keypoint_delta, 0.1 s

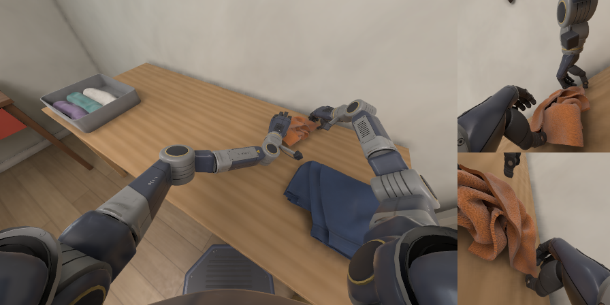R 444 527 592, 21 95 23, -47 -11 87, 25, tips 14 29 123, 21 68 124, 4 69 125, -13 67 121, -28 69 109. L 253 483 527, 34 67 66, -30 74 -60, 60, tips 15 -9 124, 21 -84 125, 4 -84 125, -13 -85 121, -28 -87 109. Base. Head 0 52. Camera 1343, 0 79 62, 100 0 0

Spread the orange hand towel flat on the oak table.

R500503499488497523511502480t503523492i499488497m500493498r500498500l500498500 L508500512501497503498504498t500498500m500500500r500501500l500502500 B500500500 E501500
